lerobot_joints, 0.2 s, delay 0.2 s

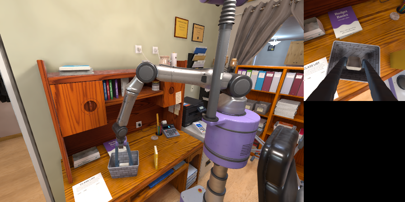R joints -72 78 83 -39 23 122, 361 692 95, 24 -6 -97, -23 -97 0, 88. Torso joints 445. Camera -546 785 957, 89 -34 -31, -35 -94 1
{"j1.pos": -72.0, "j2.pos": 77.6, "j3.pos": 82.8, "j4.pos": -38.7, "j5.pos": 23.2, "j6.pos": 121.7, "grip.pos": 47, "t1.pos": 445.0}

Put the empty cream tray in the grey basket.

{"j1.pos": -72.9, "j2.pos": 79.4, "j3.pos": 81.5, "j4.pos": -38.6, "j5.pos": 22.6, "j6.pos": 122.7, "grip.pos": 44, "t1.pos": 444.9}
